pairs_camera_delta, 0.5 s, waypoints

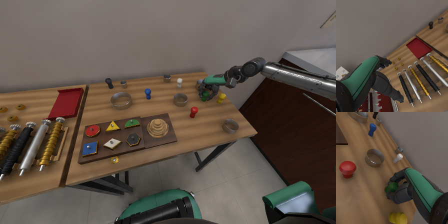R 185 -76 554, -6 63 77, -71 -57 41, 17, tips 15 31 124, 24 63 125, 6 63 125, -10 40 66, -21 39 60. L -551 4 174, -5 63 77, 26 76 -60, 96, tips 15 12 123, 21 -106 124, 4 -106 125, -13 -107 122, -28 -104 102. Base. Camera 396, 6 -63 -77

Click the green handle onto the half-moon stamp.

R: position x=+0 y=+0 z=+0 grip=-17 thumb thumb_x=+1 thumb_y=+10 thumb_z=-3 index index_x=-1 index_y=-6 index_z=-1 middle middle_x=-1 middle_y=-6 middle_z=-2 ring ring_x=+0 ring_y=+0 ring_z=-5 little little_x=+1 little_y=+0 little_z=-5 | L: position x=+0 y=+0 z=+0 | base forward=+0 left=+0 turn_left=+0.0
